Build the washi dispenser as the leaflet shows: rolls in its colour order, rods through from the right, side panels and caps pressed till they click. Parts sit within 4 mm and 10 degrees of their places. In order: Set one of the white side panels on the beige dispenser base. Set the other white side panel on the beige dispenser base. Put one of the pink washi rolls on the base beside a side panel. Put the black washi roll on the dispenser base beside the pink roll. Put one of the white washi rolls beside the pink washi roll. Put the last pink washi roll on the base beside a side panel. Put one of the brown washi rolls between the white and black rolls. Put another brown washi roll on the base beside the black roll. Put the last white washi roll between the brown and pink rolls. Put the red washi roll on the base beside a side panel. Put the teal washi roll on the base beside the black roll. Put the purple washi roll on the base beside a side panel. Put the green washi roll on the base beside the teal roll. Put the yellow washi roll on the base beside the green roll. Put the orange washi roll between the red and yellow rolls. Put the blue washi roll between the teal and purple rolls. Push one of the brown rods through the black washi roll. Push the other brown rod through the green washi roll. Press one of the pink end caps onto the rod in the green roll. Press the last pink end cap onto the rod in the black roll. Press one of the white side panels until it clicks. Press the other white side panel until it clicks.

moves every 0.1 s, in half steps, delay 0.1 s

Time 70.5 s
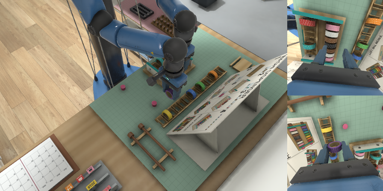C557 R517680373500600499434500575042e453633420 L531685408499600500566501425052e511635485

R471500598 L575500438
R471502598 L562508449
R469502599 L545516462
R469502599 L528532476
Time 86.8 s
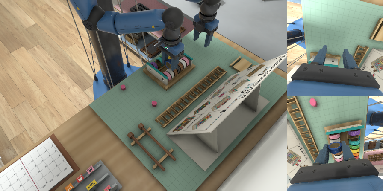C557 R517680409501600499434501575042e445637434 L561684444499600500566501425052e510640505

R445504564 L575498514500498498500
R461514547 L549498508
R478528526 L520498504
R491528511
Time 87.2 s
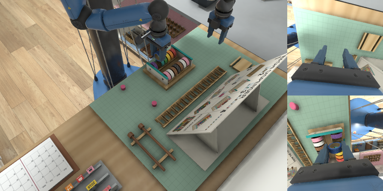C557 R507682421500600499434501575042e431640440 L575683447499600500567500426052e517638501

R498514502
R498504500
hold
L500500500
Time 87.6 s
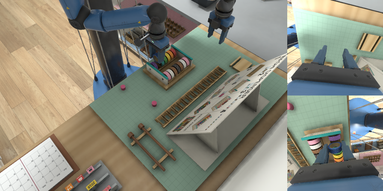C557 R506685422500600500434500575042e429640441 L575683447500600500567500426052e517638501

R500508500
R500524500
R500534500500500500514
R500538500
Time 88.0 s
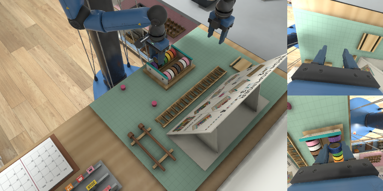C557 R506690422500600500434500575042e429640441 L575683447500600500567500426052e517638501

R500534500
R500526500500500500496
R500516500500500500496
hold
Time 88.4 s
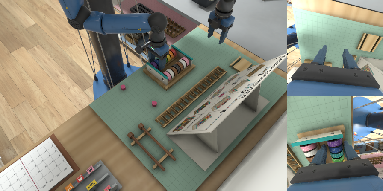C557 R506696422500600500434500575056e428640441 L575683447500600500567500426052e517638501

R500484498
R500456496500502498500
R497446490500506496500
R495456482500512494500
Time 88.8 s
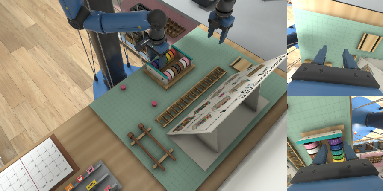C557 R506690421501600500434501576052e428640441 L575683447500600500567500426052e517638501

R492470471499520492484
R487482457499526488500
R486488451499530484500
R484488449499532484500
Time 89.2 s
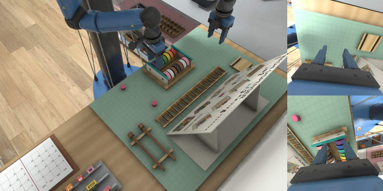C557 R504684413509600499448505585051e426640441 L575683447500600500567500426052e517638501

R484488447499532484500
R486490447499532484500
R486492447497532484500
R486494447497532484500
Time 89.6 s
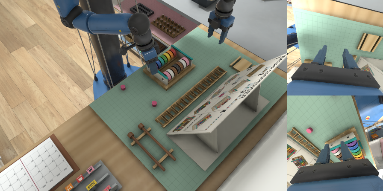C557 R500681400522597494474512596036e420640444 L575683447500600500567500426052e517638501

R486496447499532484500
R484496447499532484500
R484498445497532484500
R484498445497532482500
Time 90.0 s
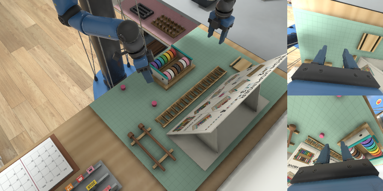C557 R497681390530595488497514599036e418640446 L575683447500600500567500426052e517638501

R484498445499532482500
R484498445499532484500
R484502447499532484500
R482508447497532484500
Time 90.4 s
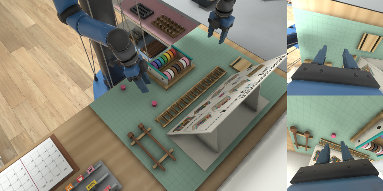C557 R494681377538590479523513596036e418640448 L575683447500600500567500426052e517638501

R482514445497532484500
R484518445499532484500
R484524445499534484500
R482530445499534484500
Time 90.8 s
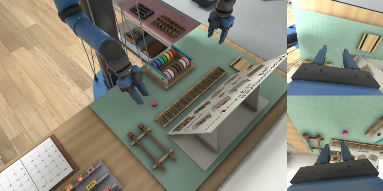C557 R490684365542585468547509588036e418640449 L575683447500600500567500426052e517638501

R480534445499532484500
R482534445497532484500
R484534449497528486500
R489534459499522490500
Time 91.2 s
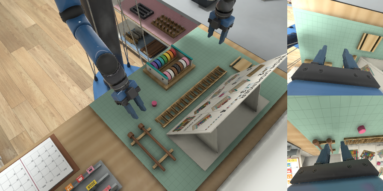C557 R486693352543578455570502572036e420640447 L575683447500600500567500426052e517638501

R498538468499516492500
R506540477
R509530485
R504514496
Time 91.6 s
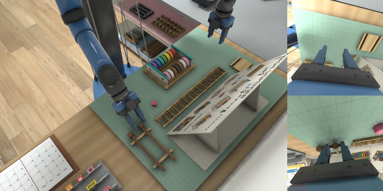C557 R486700346543577452575500567036e422640444 L575683447500600500567500426052e517638501

R500502500
hold
hold
hold
